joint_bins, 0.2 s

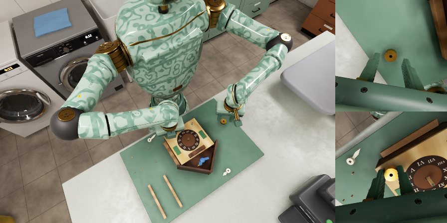R joints 115 44 -118 128 -113 83 -105, 371 -178 90, 0 0 -100, 31 95 0, 25. L joints 89 28 -93 108 -131 103 8, 430 86 62, 0 -1 -100, -64 -77 0, 45. Torso joints 336. Base. Camera 616 -284 808, -43 19 -88, 52 85 -7

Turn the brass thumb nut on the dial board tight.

119 131 139 128 121 138 214 0 128 128 128 128 128 128 128 104 128 128 128 128
